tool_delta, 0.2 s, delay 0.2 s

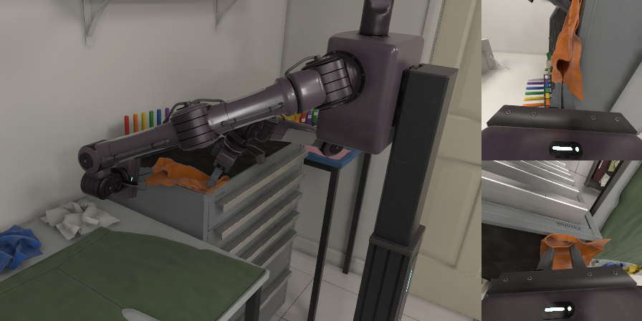R -48 568 1181, -44 90 8, -18 0 -98, 30. L -238 551 1177, 42 21 88, -9 98 -19, 2. Base. Camera 1545, 3 39 92, 100 -7 0

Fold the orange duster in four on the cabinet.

R501500502500500500500 L500502499501499500498 B500500500
